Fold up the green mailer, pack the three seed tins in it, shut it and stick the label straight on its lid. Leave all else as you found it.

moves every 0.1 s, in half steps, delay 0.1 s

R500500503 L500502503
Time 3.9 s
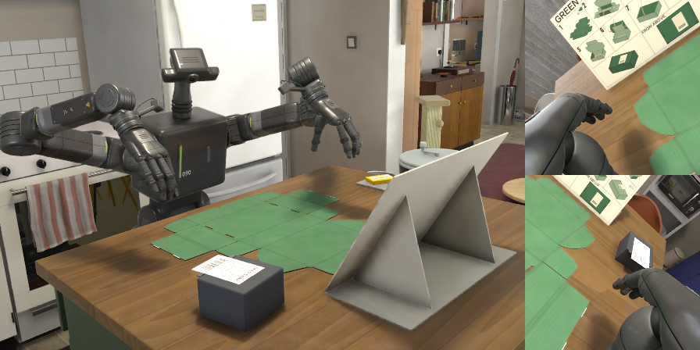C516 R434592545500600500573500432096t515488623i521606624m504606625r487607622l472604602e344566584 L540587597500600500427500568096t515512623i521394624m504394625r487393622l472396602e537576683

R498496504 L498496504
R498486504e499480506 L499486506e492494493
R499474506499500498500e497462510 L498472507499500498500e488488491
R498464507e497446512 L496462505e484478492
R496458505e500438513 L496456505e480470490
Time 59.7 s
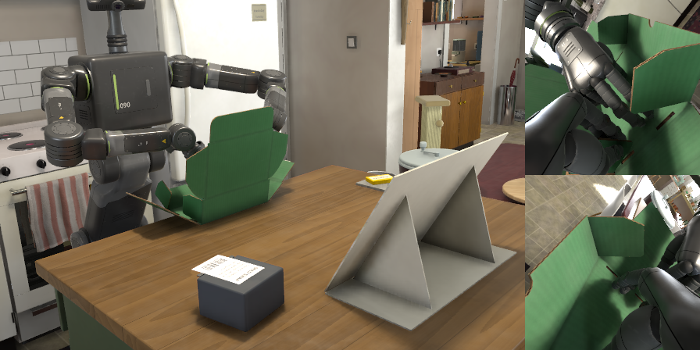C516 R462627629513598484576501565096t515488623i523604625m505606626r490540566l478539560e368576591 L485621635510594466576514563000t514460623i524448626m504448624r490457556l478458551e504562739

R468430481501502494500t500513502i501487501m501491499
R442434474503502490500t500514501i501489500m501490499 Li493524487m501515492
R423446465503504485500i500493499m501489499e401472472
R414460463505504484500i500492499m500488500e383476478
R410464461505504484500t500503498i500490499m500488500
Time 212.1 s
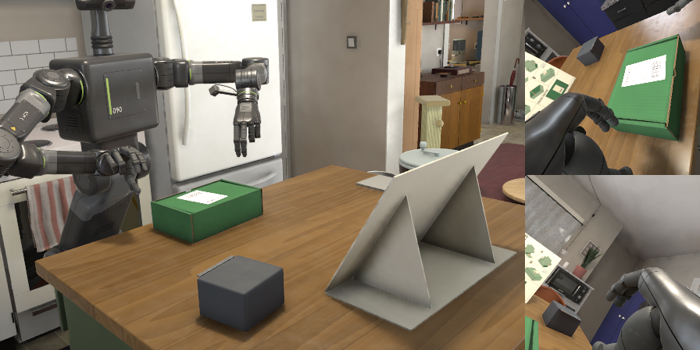C516 R418593568552547429528412462054t515512624i524581626m506582626r490540566l479539559e340571552 L480593630500600491506509599055t515488624i523419625m506418625r490460566l479461560e490548736

L466518415502524496500t500488500i500512500m500512500
L464520407502526496500t500497500i500503500m500504500e498502396
L460522405502528496500t501492499i500503500m500503499r500500499l500500499
L460520405501528494500t500501500m500502500l500500499
L461520406499528496500t500497500i500504500m500505500l501500500
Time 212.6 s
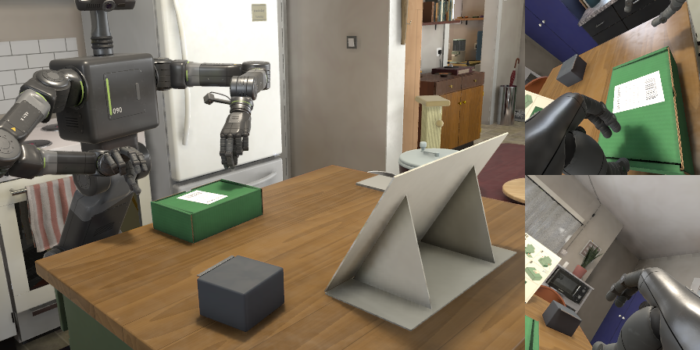C516 R418593568552547429528412462054t515512624i524581626m506582626r490540566l479539559e340572552 L472597608500600494527506596034t515477624i523429625m506428625r490460566l479461560e490551711

L463520408500526497500t500497500i500502500m500502500l501500500
L464520417500524497500t501481495i499509498m500508497r500499498l500500498
L470520430499520496500t500501500i501500500m500501500r500500501l499500500e461506419
L479526453499514496500t501490498i500506499m500506499r500500499l500500499
L489530476499508498500t499509503i501497501m500497502r500500502l500500501
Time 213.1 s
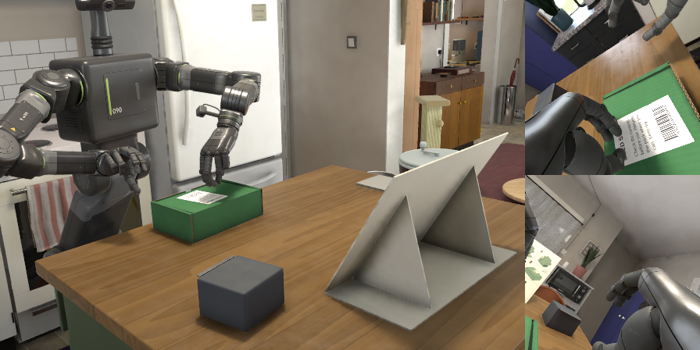C516 R418593568552547429528412461054t515512624i524581626m506582626r490540566l479539559e340571552 L463602584502600495548504587014t516465622i523436624m506436623r490460565l479461558e481555684

L498536494i500498501
L501534502l500500501
L500522503
L498510504
L500496503
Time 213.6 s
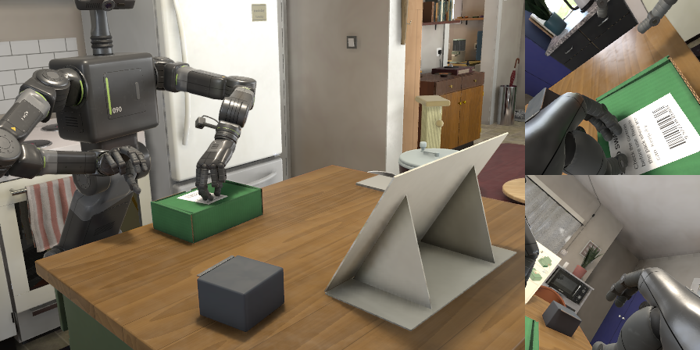C516 R418593568552547429527412462054t515512624i524581626m506582626r490540566l479539559e340571552 L461609581503600494551504586024t515472624i524433626m506433625r490460566l479461559e478559680

L495482506
L472480526
L450490543e521480531
L461512537
L485524517500500500500
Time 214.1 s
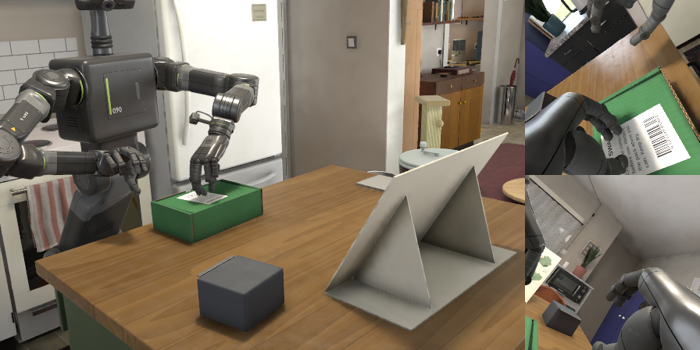C516 R418593567552547429528412462054t515512624i524581626m506582626r490540566l479539559e340571552 L456606585503600494551503586025t515473625i524433626m506433625r490460566l479461559e481557684

L497526502
L502516499
L501514502
L501510502
L500496503t499499499
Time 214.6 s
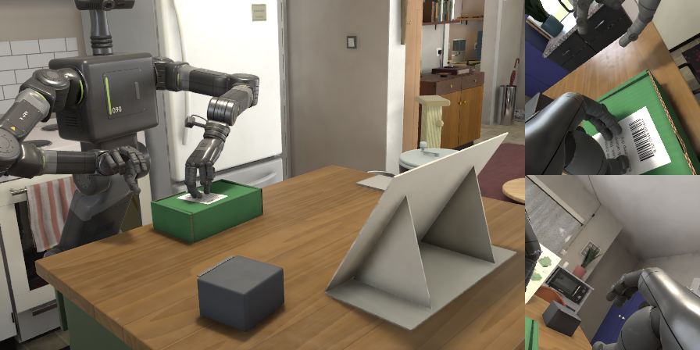C516 R418593568552547429527412462054t515512624i524581626m506582626r490540566l479539559e340571552 L454609587503600494551503586026t516474625i524433626m506433625r490460566l479461559e481558685

L496482505t499499499
L473478523
L450490543
L459510536t500500501e509490516
L483524518
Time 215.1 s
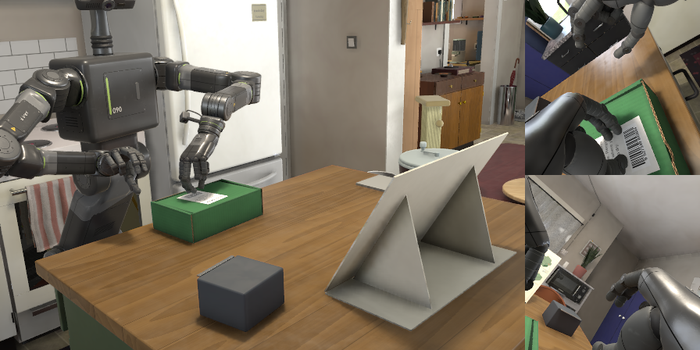C516 R418593567552547429528412462054t515512624i524581626m506582626r490540566l479539559e340571552 L448606591503600494551503586025t515473624i524433626m506433625r490460566l479461559e483556688

L500524503
L501518502
L501510502
L500506503
L500476503t500500499
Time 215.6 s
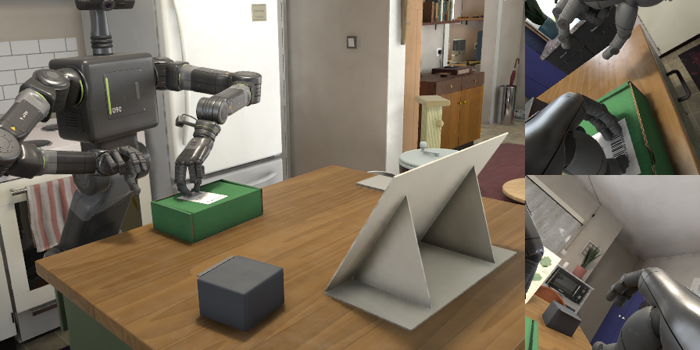C516 R418593568552547429527412462054t515512624i524581626m506582626r490540566l479539559e340571552 L446609593503600494551503586026t515474625i524433626m506433625r490460566l479461559e483557689

L504444509500498500500t500502499i500498500m500498500
L525436533498488501500t500507500i500492500m500492500
L546450563497476502500t500513500i500487500m500487500e531460574
L559468584498468504500t500517500i500483500m500484500e533468596
L563480590498466504500t500515500i500486500m500486500e527476605
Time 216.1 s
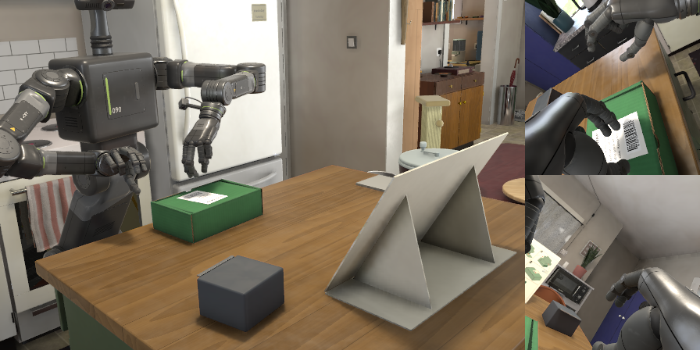C516 R418593568552547429527412462054t515512624i524581626m506582626r490540566l479539559e340571552 L453597601503600493541505591043t515482624i524424626m506424625r490460566l479461559e487550697

L566488590498466504500
L564488587498466504500
L564488587498464504500
L561490587498466504500
L549492571500474503500
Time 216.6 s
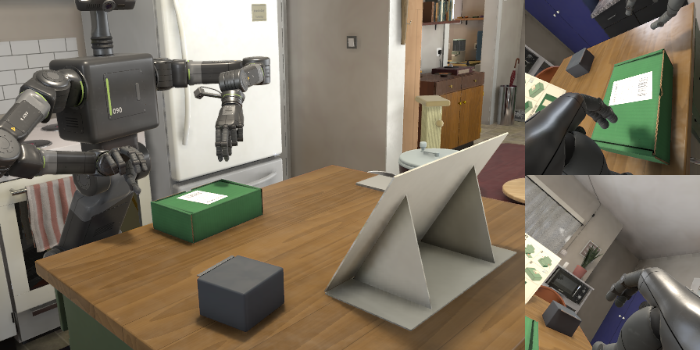C516 R418593568552547429527412462054t515512624i524581626m506582626r490540566l479539559e340572552 L470593625501600492509508599067t515494624i524412626m506412625r490460566l479461559e491547726

L537494552500480503500e491488554
L519498528
hold
hold
L499502498
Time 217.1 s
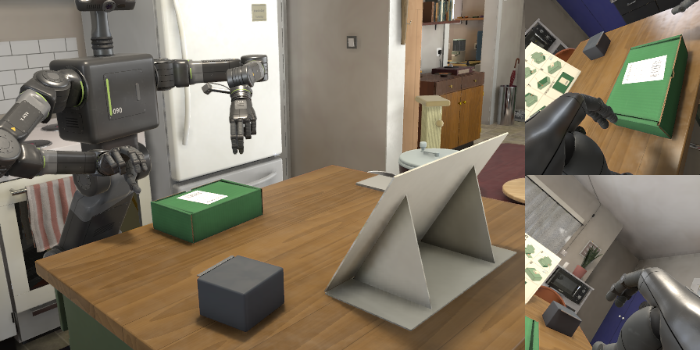C516 R418593568552547429528412462054t515512624i524581626m506582626r490540566l479539559e340572552 L477592634500600491497509600067t515494624i524412626m506412625r490460566l479461559e489546740

hold
hold
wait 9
L498502501500498500500
hold
hold
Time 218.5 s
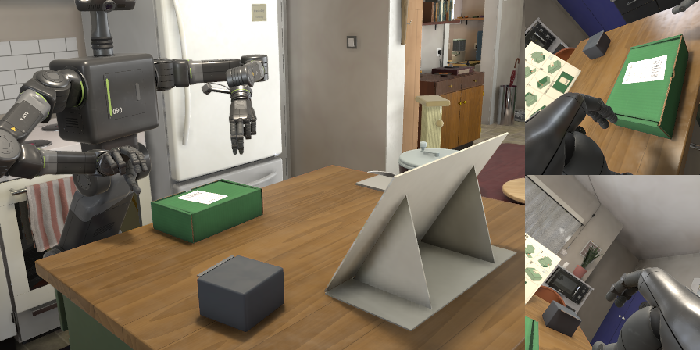C516 R418593568552547429528412462054t515512624i524581626m506582626r490540566l479539559e340572552 L477592634500600491496509600067t515494624i524412626m506412625r490460566l479461559e489546740

done
